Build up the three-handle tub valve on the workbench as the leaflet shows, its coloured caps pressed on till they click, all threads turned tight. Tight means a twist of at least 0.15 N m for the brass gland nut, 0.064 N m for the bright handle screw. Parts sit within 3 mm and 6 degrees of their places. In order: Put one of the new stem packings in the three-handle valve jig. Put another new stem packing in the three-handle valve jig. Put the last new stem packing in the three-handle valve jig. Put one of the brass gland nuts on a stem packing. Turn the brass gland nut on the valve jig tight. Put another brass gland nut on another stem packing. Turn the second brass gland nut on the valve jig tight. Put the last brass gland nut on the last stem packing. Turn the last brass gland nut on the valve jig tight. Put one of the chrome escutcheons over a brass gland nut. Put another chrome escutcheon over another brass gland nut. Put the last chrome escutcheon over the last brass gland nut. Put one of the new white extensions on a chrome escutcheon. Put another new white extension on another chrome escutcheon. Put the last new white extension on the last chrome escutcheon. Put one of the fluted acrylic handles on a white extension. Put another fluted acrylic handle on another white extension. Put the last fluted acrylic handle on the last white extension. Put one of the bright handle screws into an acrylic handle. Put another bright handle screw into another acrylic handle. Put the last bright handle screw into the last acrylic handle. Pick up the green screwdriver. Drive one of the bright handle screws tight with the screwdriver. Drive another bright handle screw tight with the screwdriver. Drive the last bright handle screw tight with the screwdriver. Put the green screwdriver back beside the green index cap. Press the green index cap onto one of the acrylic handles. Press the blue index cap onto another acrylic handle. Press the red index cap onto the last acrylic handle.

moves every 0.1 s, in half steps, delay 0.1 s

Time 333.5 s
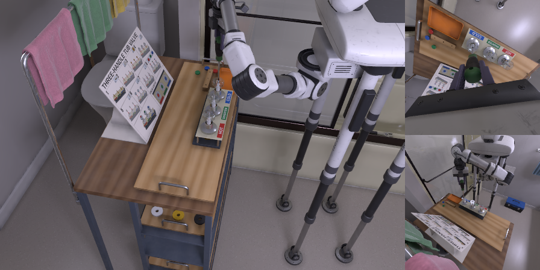C546 R518697554500600500538500407031e537677475

R500502502500616502500e502496500
R498502500500616500500e498502502
R500502500500616500500e498504502
R500502500500616500500e482522507
R500498500500588502500
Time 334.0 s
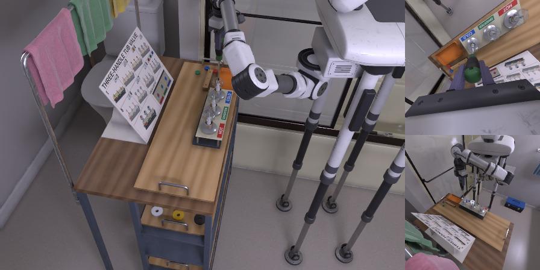C546 R518697554501600500442500419031e537677475

R498492500500538500500
R498488500500478500500
R500490500500426502500e535454488
R502496500500396502500
R502498500500388500500e545450488
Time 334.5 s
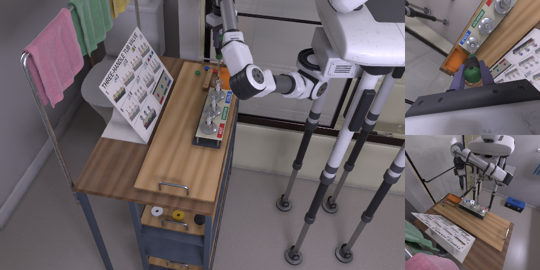C546 R518696554500600499429500429031e537676475

R500500500500388500500
R498500500500386500500e527472495
R500498500500386500500e511488498
R500498500502386500500e496506497
R500500500500386500500e498504498
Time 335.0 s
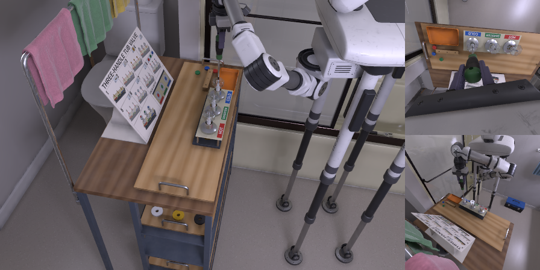C546 R518696554500600499521499402031e545667474

R500500498500386500500e504498499
R500500498500386500500e502498498
R500498500500386500500e498502498
R500500500500388500500e498502500
R500500500500386500500e502498500
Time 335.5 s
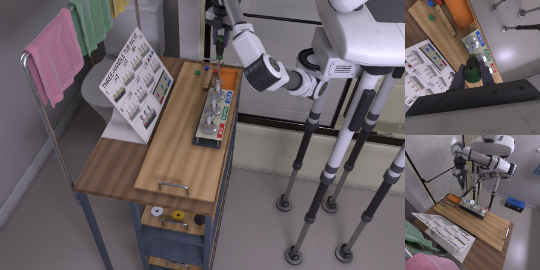C546 R518696554500600500593500464031e545667473

R502500500500386500500e500502500
R502498500500386500500e502498500
R500500500500386500500e498502500
R500500500500386500500e498502500
R502500500500386500500e496504501
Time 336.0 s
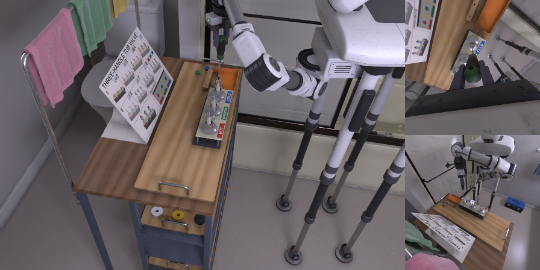C546 R519696554500600500581500559031e545667473

R502500500500386500500e502498500
R500498500500386500500e500500500
R500500500500386500500e502498500
R500500500500386500500e502496502
R500500500500386500500e498500502
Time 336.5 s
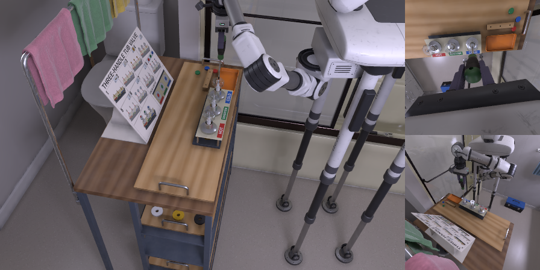C546 R519696554500600500495500600031e545667473

R500502500500410500500e487512502
R500510502500452500500
R500512500500510500500
R500506500500564500500
R500502500500598500500e462546507
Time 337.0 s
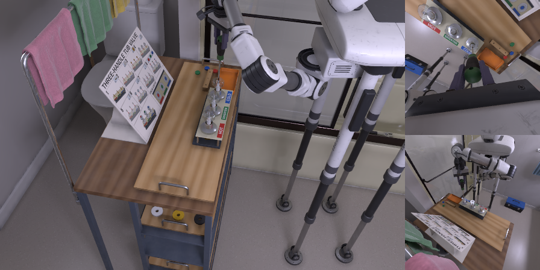C546 R519697554500600500443500582031e543669473

R498502500500610500500e464544510
R500502498500612500500e483522503
R500502498500614500500e503500496
R500502500500614500500e507494497
R498502500500614500500e500502500
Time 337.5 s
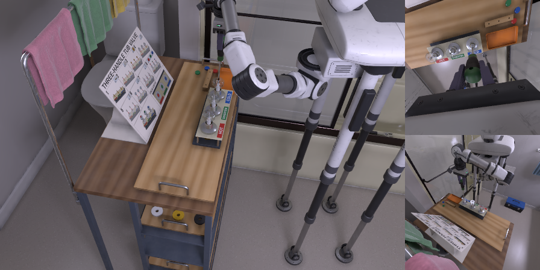C546 R519697554499600500531500595031e538676474

R498502500500612498500e496504501
R498502500500612500500e500500500
R500502500500614500500e500500500
R500502500500614500500e496506501
R498502500500614500500e496504501
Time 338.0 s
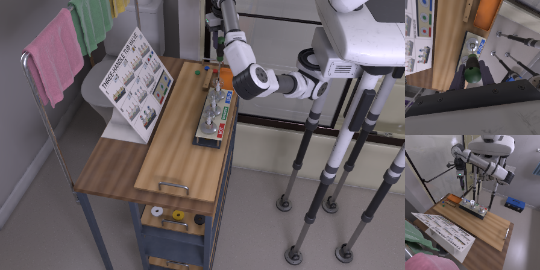C546 R519697554500600500596500527031e538677474

R498502500500614500500e500500500
R500502500500596500500e504496499
R500502500500568502500e509490498
R500502500500542502505e509490498
R500500500500522500505
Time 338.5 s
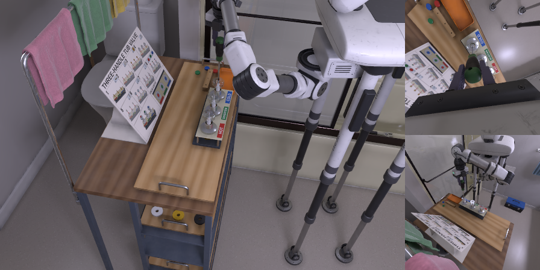C546 R518697554500600500585500447033e538676474

hold
hold
hold
hold
hold
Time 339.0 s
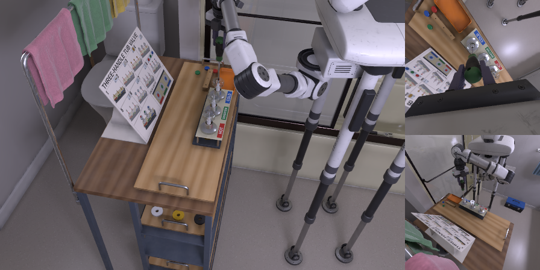C546 R518697554500600500580500440033e539675474

R500500500500494500500
R500500500500484500500
R500490500
R500482498500494502500
R498480491500494500500
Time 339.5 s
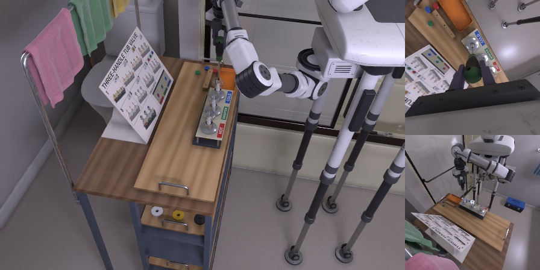C546 R518696554500600500584500446033e540674474

R495484481500488500500
R491490462500480500500
R488496443500472500500
R487498428500466500500
R487498424498462500500
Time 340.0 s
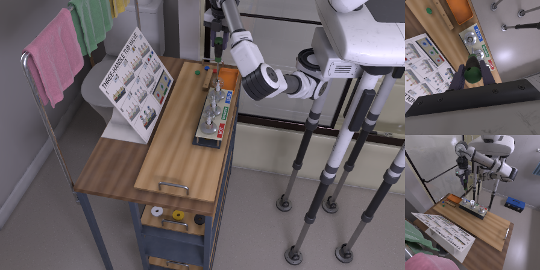C546 R517694545500600500592500460033e544673470

R486498430498464500500
R489498439500470500500
R490500455500478500500
R495500471500478500500
R498500487498448500500
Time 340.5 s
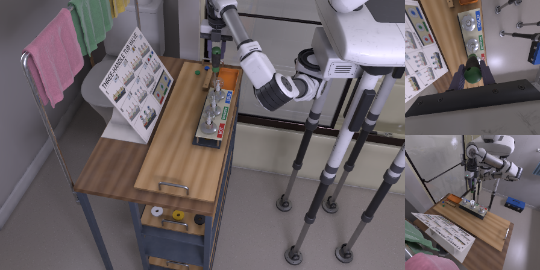C546 R514693530500600500599500486033e553674460

R501498496500410500500e553446502
R500498500500388502500e548448505
R500498500500384502500e522478502
R500500500500384500500e506494501
R500500502500382500500e500500500
